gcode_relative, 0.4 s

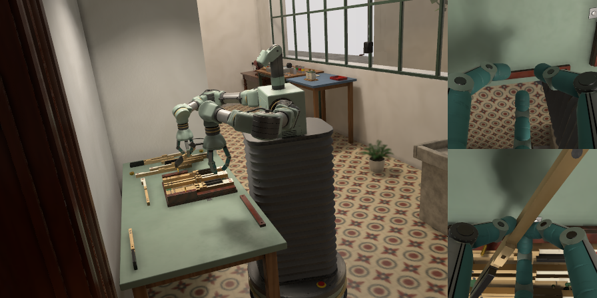R 518 -203 120, 1 -2 -100, -94 34 -1, 6, tips 0 -15 145, 5 7 143, -6 7 143. L 371 332 220, 0 0 -100, 52 -85 0, 31, tips 0 24 147, 20 -12 147, -21 -12 147. Base. Camera 395 1760 771, -4 -95 -31, -99 8 -12

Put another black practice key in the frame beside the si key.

T1 G91 G1 X2.6 Y31.8 Z0.4 A0.0 B-0.3 C27.7 S13.4
